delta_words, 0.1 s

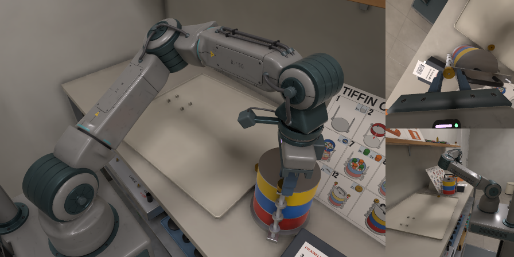R 160 454 371, 0 100 0, 15 0 99, 34. Base. Camera 668, -3 64 77, 100 5 0

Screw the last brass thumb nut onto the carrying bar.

R up 39 away 6 ccw 4 B500500500
